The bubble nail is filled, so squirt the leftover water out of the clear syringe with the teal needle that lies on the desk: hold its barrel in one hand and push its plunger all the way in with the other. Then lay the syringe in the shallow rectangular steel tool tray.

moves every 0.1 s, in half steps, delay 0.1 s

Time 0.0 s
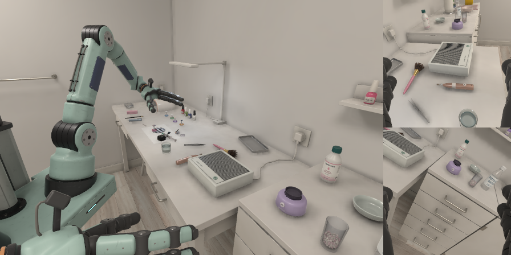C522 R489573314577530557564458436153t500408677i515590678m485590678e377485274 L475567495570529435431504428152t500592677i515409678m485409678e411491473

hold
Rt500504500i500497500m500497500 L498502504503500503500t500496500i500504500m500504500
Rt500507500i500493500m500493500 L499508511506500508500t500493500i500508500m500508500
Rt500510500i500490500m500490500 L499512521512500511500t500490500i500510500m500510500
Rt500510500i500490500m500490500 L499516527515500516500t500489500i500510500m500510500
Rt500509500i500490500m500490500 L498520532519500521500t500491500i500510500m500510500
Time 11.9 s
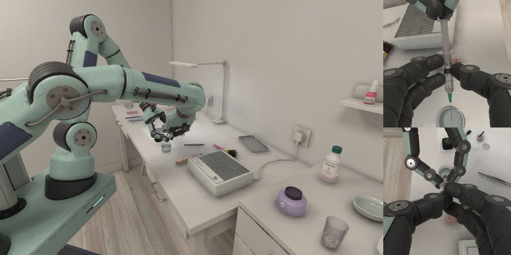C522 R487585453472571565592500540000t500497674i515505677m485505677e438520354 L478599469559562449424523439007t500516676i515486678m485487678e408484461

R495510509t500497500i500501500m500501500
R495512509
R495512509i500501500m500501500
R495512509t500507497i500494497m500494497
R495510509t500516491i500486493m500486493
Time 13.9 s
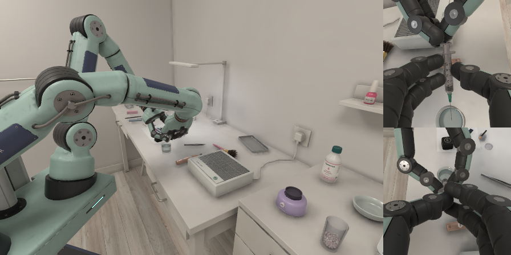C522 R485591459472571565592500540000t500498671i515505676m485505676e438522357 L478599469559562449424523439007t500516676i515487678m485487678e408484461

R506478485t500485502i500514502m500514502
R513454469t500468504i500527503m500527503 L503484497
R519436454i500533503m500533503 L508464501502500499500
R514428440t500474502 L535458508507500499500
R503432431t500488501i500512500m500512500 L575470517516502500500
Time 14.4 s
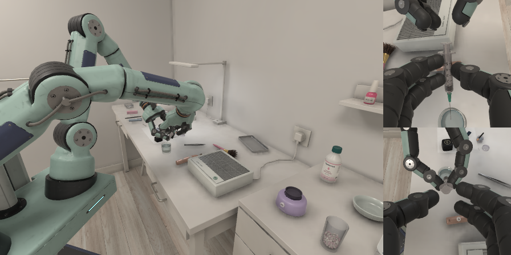C522 R487583453472571565592500540033t500472675i515527679m485527679e438519353 L479596469560562449424523440007t500516676i515487678m485487678e406483458

R494442425i500503500m500503500e477446449 L610488525521502501500
R485452424t500500501i500499499m500499499e471446449 L625500528524502501500
R483462434 L629504530525502503500
R488472450i500498499m500498499 L631508528525502503500
R495484471t500501500 L632510530527502501500
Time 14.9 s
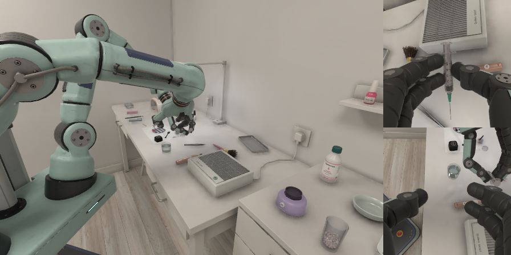C522 R485569435473571565592499539055t500461676i515538679m485538679e432506340 L505592475557571459422532447007t500516676i515487678m485487678e413485462

R496494488t500501500 L632514530528502503500e564536538
Ri500499500m500499500 L632516530528502503500
L630518531527502504500
Rt500501500 L631522528527504504500
Ri500499500m500499500 L631526528527504504500
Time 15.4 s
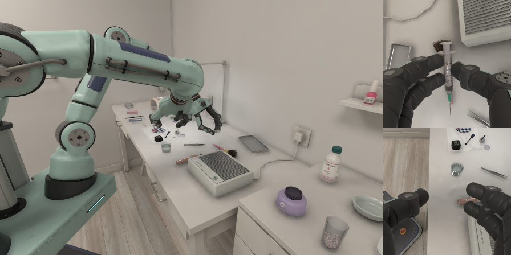C522 R484567431472571565592500540053t500462676i515536678m485536678e431504337 L539596483553581474418539458007t500516676i515487678m485487678e431496471

L626528529527502504500
L619528527524502504500
L610528525522504505500
L594528522519504505500
L582526519518502503500
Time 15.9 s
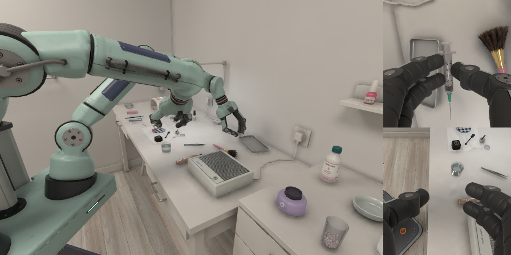C522 R484567431472571565592500540051t500462676i515536678m485536678e431504337 L570603491547587489415542470007t500516676i515487678m485487678e458513470

L575524519517502502500
L565522517513502503500
L553524514511502504500
L544522510510502502500
L543520509508502501500
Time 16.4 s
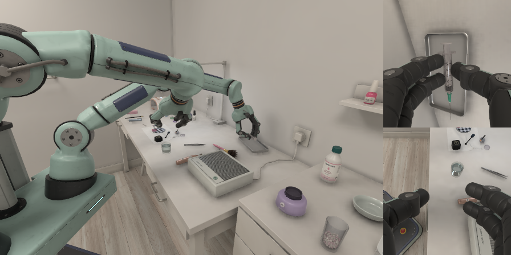C522 R485567431472571565592500540051t500462676i515536678m485536678e431504337 L588609495543590498412542477007t500516676i515487678m485487678e476532465

L538524508508502501500
L525536506
L513534503
L505518503
L501504502
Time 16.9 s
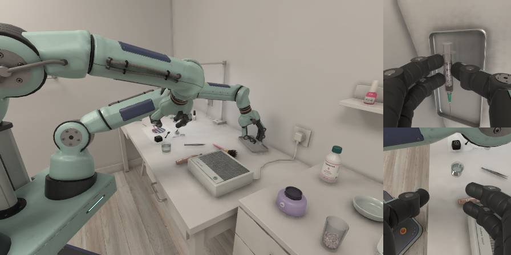C522 R484567431472571565592500540051t500462676i515536678m485536678e431504337 L596616497542591503411542480007t500516676i515487678m485487678e484549463

hold
hold
L498508501
L500518503
L501522504500498500500
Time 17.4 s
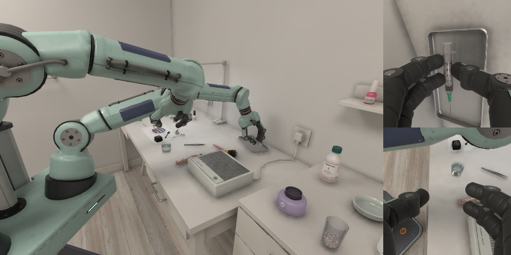C522 R484567431472571565592500540051t500462676i515536678m485536678e431504337 L596618497542591503411542480007t500516676i515487678m485487678e484549463

L501520504
hold
hold
hold
hold
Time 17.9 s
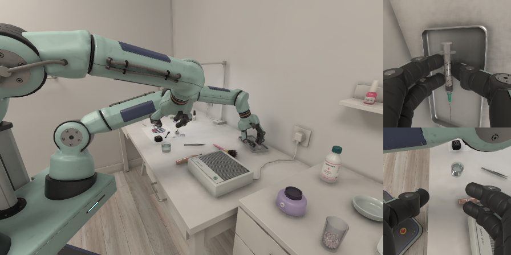C522 R484567431472571565592500540051t500462676i515536678m485536678e431504337 L596621498542591503412542480007t500516676i515487678m485487678e484551464

L503498500t500482492i500514494m500514495
Lt500494497i500505498m500505498
L506498501t500501500i500499500m500499500
L506496501
Li500499500m500499500
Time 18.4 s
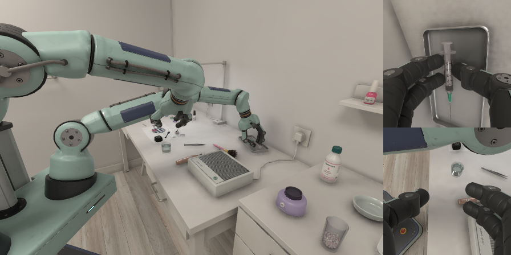C522 R484567431472571565592500540051t500462676i515536678m485536678e431504337 L597621498542591503412542480010t500518676i515486678m485486678e485552463

L502494499t500500499i500499500
L497476500t500503500i500497500m500497500
L492458499t500507499i500492499m500492499
L485450497503498497500t500509500i500491499m500491499
L479454494506498495500t500505500i500493500m500493500
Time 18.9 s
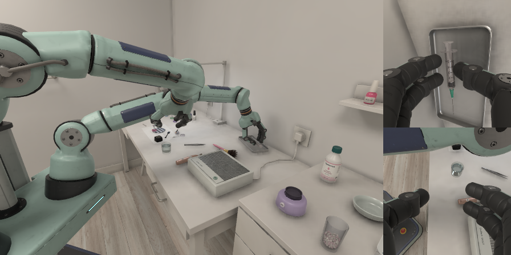C522 R484567431472571565592500540051t500462676i515536678m485536678e431504337 L597617498542590503412542480017t500521676i515482678m485482678e485551463

L478458492508498494500
L476464489509496492500
L474470487511494491500
L472470484512494490500
L472470487512494490500
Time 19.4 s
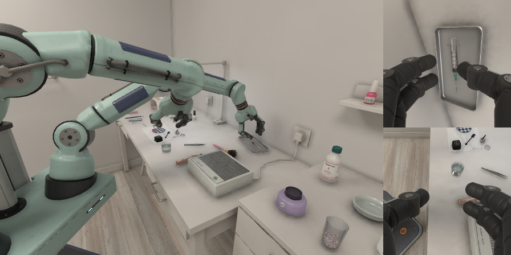C522 R484567431472571565592500540051t500462676i515536678m485536678e431504337 L591607496548587511415549480029t500526676i515475678m485475678e476528461

L473474489511496491500
L478480489509496492500
L489488493
L497496497
hold
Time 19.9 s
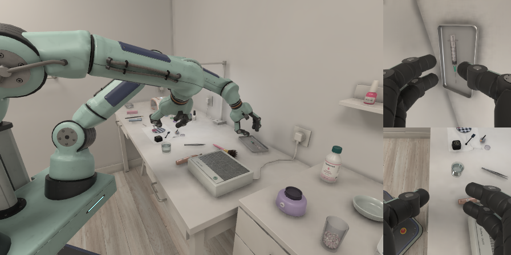C522 R484567431472571565592500540051t500462676i515536678m485536678e431504337 L586601493554582520420557482029t500526676i515475678m485475678e468514455

hold
hold
hold
hold
hold
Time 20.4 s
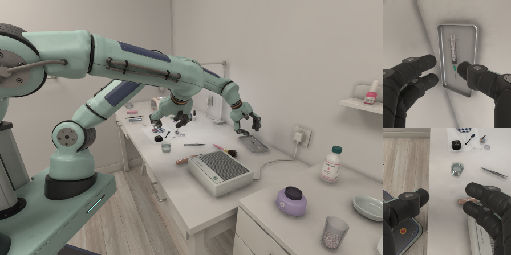C522 R484567431472571565592500540051t500462676i515536678m485536678e431504337 L586601494554582520420557482029t500526676i515475678m485475678e468514455

hold
hold
hold
hold
hold
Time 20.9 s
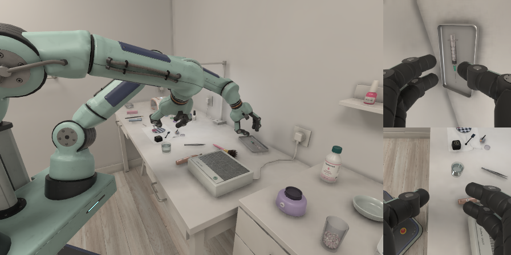C522 R484567431472571565592500540051t500462676i515536678m485536678e431504337 L586601494554582520420557482029t500526676i515475678m485475678e468514455

hold
hold
hold
hold
hold
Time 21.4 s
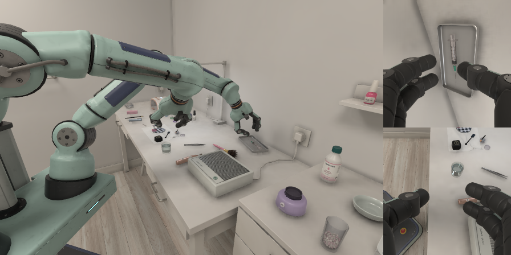C522 R484567431472571565592500540051t500462676i515536678m485536678e431504337 L586601494554582520420557482029t500526676i515475678m485475678e468514455

done
